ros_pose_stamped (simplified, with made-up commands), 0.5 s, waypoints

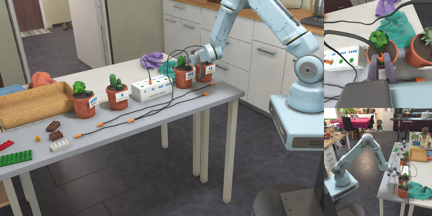R 544 -363 911, 59 -66 -47, -74 -67 0, 12. Base. Camera 536 1239 1484, 8 -88 -46, -100 -7 -4
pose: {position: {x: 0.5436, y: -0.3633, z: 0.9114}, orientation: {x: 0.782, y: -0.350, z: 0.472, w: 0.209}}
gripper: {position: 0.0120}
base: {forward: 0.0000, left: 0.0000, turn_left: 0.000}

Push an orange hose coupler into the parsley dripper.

pose: {position: {x: 0.5435, y: -0.3631, z: 0.8936}, orientation: {x: 0.782, y: -0.351, z: 0.472, w: 0.207}}
gripper: {position: 0.0003}
base: {forward: 0.0000, left: -0.0001, turn_left: 0.000}
